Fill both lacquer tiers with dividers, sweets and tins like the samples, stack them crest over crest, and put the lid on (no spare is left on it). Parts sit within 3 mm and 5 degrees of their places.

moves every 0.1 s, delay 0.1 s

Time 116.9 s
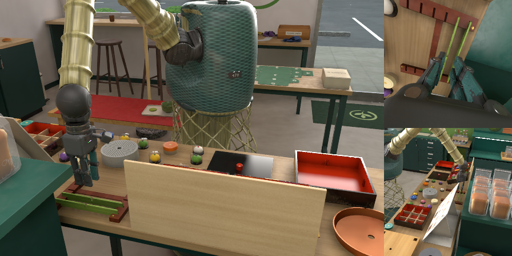C524 R422630448500600501472501404022e424484529

R497513491
R501504495
R502501498
hold
hold
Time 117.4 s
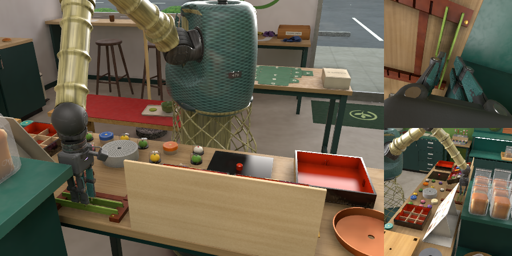C524 R421637442500600500472500404022e423491523

hold
hold
hold
R501504501
R501509501
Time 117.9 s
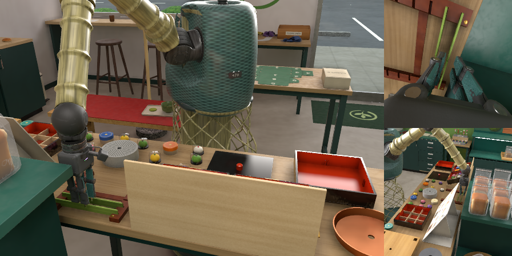C524 R421637442500600500472500404022e423491523

R500514501
R500516501
R500513501
R501508501500500500478
R501503501
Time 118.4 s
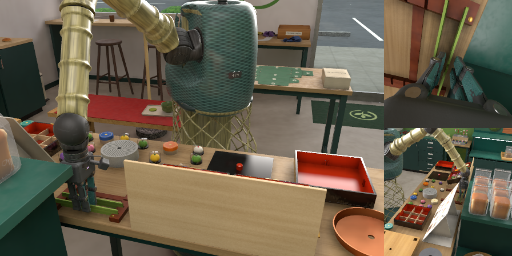C524 R421645443500600500472500404022e423494520

hold
R501499500
R501498500
R501491500
R501482501
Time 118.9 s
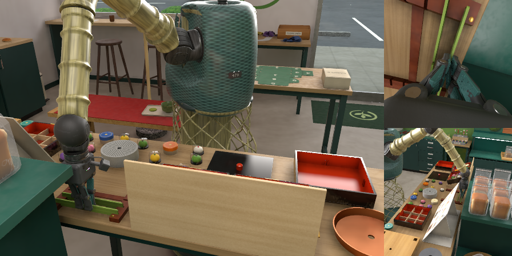C524 R421645443500600500472500404003e423495520

R503471504
R506463509
R513465519501499501500
R521470530
R529478544501499500500
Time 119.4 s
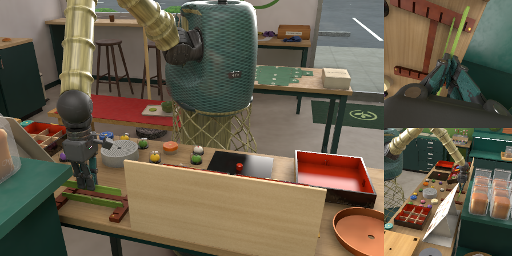C524 R424629448500600500473500404003e425484528

R535484554500498499500
R538487559500498500500
R540488559501498500500
R543489555
R545489548501498499500
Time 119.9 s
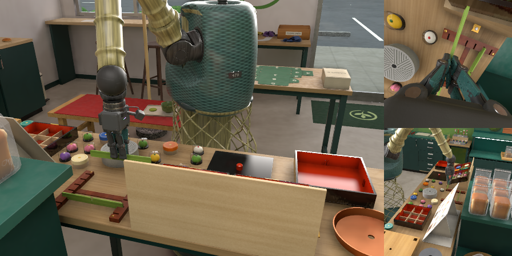C524 R446621480499600499476499403003e440462546

R548490537
R551490526501498500500
R556491513501498500500
R559491504501498499500
R561491496501498499500
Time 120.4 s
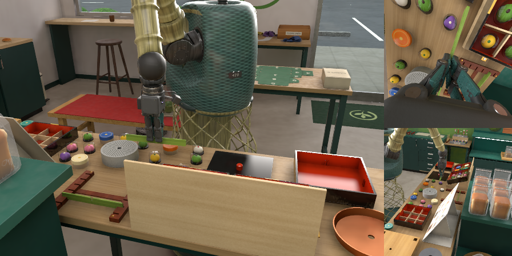C524 R471616492499600500479500402003e455455551

R563491492500498499500
R564491490500498499500
R564491490500498499500
R563491491500498499500
R564491491
